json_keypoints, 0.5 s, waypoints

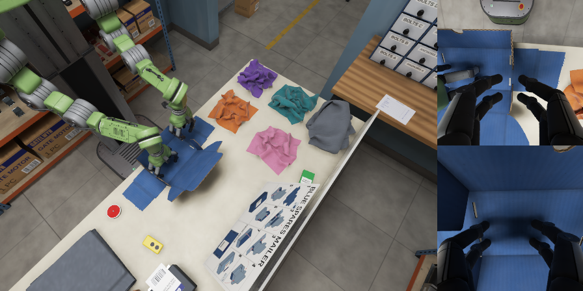R 557 -57 817, 2 0 -100, -4 100 0, 70, tips 18 -42 146, 18 44 146, -18 43 146, -18 -44 147. L 546 93 905, 0 -6 -100, -3 100 -6, 26, tips 18 21 147, 18 -21 147, -18 -21 146, -18 21 147. Base. Camera 1012 -211 1806, -30 34 -89, 78 63 -2
{"right": {"points": [555.6, -57.4, 937.5, 559.4, -102.0, 817.3, 555.6, -11.7, 817.7], "thumb": [18.0, -42.5, 146.3], "index": [18.4, 43.9, 146.4], "middle": [-18.4, 43.0, 146.5], "ring": [-18.4, -44.1, 146.6]}, "left": {"points": [545.9, 99.3, 1024.8, 545.2, 115.4, 903.7, 546.7, 69.7, 906.3], "thumb": [18.3, 21.0, 146.8], "index": [18.4, -20.9, 146.6], "middle": [-18.4, -21.0, 146.5], "ring": [-18.4, 21.0, 146.7]}, "base": [0.0, 0.0, 0.000]}

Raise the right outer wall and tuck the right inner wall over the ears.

{"right": {"points": [556.6, -59.7, 958.5, 557.7, -97.7, 838.4, 555.0, -20.8, 838.7], "thumb": [18.0, -31.8, 146.3], "index": [18.4, 39.2, 146.2], "middle": [-18.4, 32.3, 146.5], "ring": [-18.4, -35.9, 146.3]}, "left": {"points": [564.7, 99.7, 1012.7, 563.9, 116.2, 891.7, 565.4, 70.3, 894.1], "thumb": [18.3, 21.1, 146.8], "index": [18.4, -21.0, 146.6], "middle": [-18.4, -21.1, 146.4], "ring": [-18.4, 21.2, 146.7]}, "base": [-0.1, 0.0, 0.000]}
